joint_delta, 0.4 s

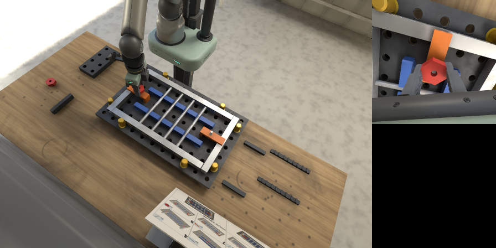R joints -11 18 8 120 -4 42 91, 443 128 97, 0 0 -100, -94 -35 0, 37. Torso joints 521. Base. Camera 829 557 807, -44 -22 -87, -55 83 7

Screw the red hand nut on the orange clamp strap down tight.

R424497407503554496940464 B500500500
